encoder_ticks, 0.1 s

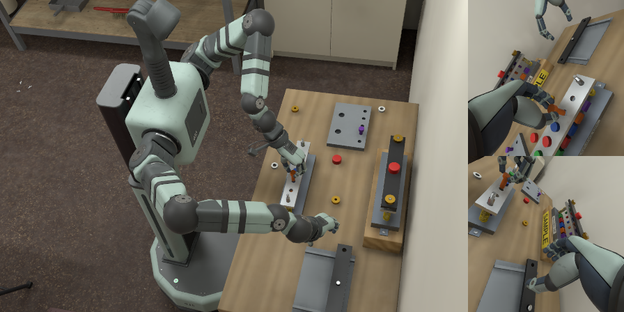R joints 126 46 41 87 28 -35 -94, 557 -245 156, -1 0 -100, 50 87 0, 58, tips 13 4 105, 17 74 105, 3 75 106, -10 75 102. L joints 133 0 60 117 51 10 10, 437 -42 149, -2 -1 -100, -96 26 2, 14, tips 12 -25 104, 20 -51 105, 5 -52 105, -8 -34 51. Torso joints 748. Base. Camera 685 -955 1461, -27 56 -78, 95 28 -13
3478,2573,2516,3034,2371,1650,980,58,13,4,105,17,74,105,3,75,106,-10,75,102,3557,2051,2730,3378,2624,2160,2158,14,12,-25,104,20,-51,105,5,-52,105,-8,-34,51,748,0,0,2048

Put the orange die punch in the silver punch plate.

3479,2573,2516,3035,2372,1650,980,59,13,4,105,17,75,105,3,75,106,-10,75,102,3550,2046,2724,3379,2622,2171,2162,0,13,-33,103,19,-48,105,5,-49,104,-8,-36,50,748,0,0,2048
